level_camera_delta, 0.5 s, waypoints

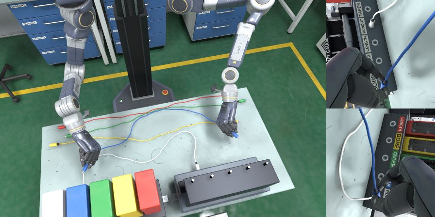R -297 872 223, -26 64 -72, 94 1 -33, 2, tips 15 34 124, 16 58 125, 7 45 63, -10 43 56, -22 42 51. L 291 871 355, 54 64 -54, 71 0 71, 2, tips 15 -34 124, 16 -58 125, 7 -45 63, -10 -43 56, -22 -42 51. Base. Camera 943, 0 88 48, 100 0 0

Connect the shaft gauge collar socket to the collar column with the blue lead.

R538507453500449500498t501510497i502490496m500500499r500500500l500500500 L467506436500551501498t502488496i502512496m500500500r500500500l501500501 B500500500
